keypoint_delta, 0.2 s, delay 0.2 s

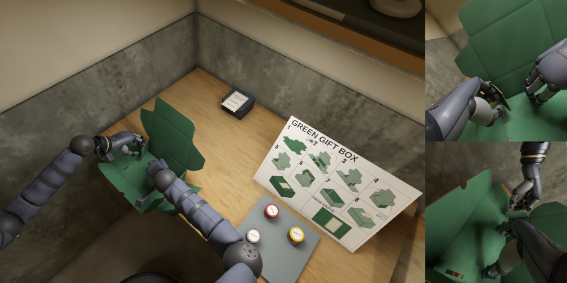R -174 848 393, 14 98 16, -69 -2 73, 89, tips 14 -6 124, 21 99 126, 3 98 125, -13 99 122, -27 98 106. L -274 810 495, 29 96 4, -58 21 -79, 14, tips 16 -39 120, 20 -65 123, 4 -69 124, -12 -69 122, -28 -71 109. Base. Camera 1714, 3 83 56, 100 -3 0

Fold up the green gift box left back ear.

R502508499489501510510501490t509511502i500495500m500499500r500500500l500501500 L534526480509497535492499515t501485495i500512498m500509499r500505500l500506500 B500500500
